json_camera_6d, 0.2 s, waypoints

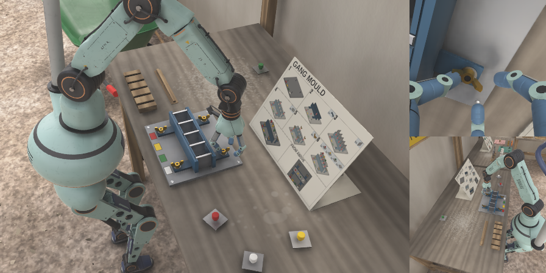R 82 38 1427, 0 72 70, 96 -20 20, 47, tips 0 -32 147, 27 15 147, -27 16 147. Base. Camera 1076, 0 -71 -70
{"arm": {"position": [0.082, 0.038, 1.427], "rotation": [-0.280, -0.668, 0.689, 0.960, -0.197, 0.198], "gripper": 0.047, "thumb": [0.000, -0.032, 0.147], "index": [0.027, 0.015, 0.147], "middle": [-0.027, 0.016, 0.147]}, "base": [0.000, 0.000, 0.000]}

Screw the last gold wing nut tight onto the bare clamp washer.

{"arm": {"position": [0.078, 0.033, 1.432], "rotation": [-0.181, -0.689, 0.702, 0.984, -0.120, 0.135], "gripper": 0.048, "thumb": [0.000, -0.034, 0.147], "index": [0.028, 0.015, 0.147], "middle": [-0.027, 0.016, 0.147]}, "base": [0.000, 0.000, 0.000]}
